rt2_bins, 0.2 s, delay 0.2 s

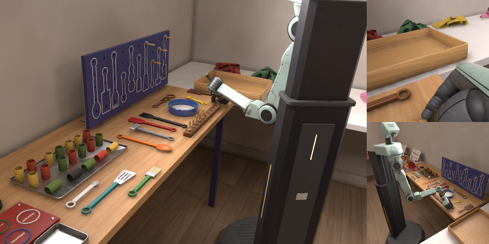R 601 219 17, 63 24 -74, 35 -94 0, 5, tips 21 38 150, 21 71 150, 8 53 89, -13 49 79. Base. Camera -1281 648 744, 90 -11 -42, -10 -99 5

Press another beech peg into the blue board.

0 128 128 128 128 128 128 255 128 128 128 128 128 128 128 128 125 128 128 127 128 128 128
